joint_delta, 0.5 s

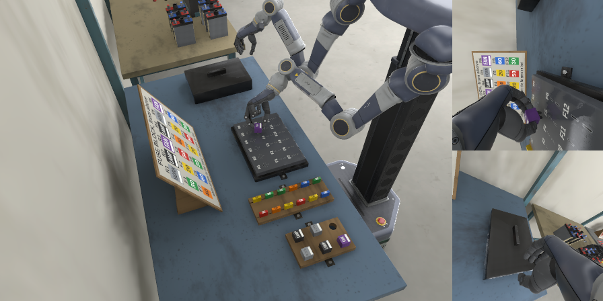R joints 19 27 29 117 -3 -105 -17, 383 -451 167, 0 1 -100, 83 -56 0, 30, tips 15 25 124, 21 69 125, 4 69 125, -12 70 122, -28 72 109. L joints -43 37 -27 67 -40 -96 21, 467 -85 78, 27 67 -70, -92 38 1, 23, tips 15 -27 124, 23 -65 125, 6 -64 126, -10 -42 56, -22 -42 51. Torso joints 589. Base. Camera 785 795 993, -13 -65 -75, -95 29 -8

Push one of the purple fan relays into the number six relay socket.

R500500500500500500500501t500500500i500500500m500500500l500500500 L499501499492505505489485t502479493i499510497m500511495r500500500l501501501 B500500500
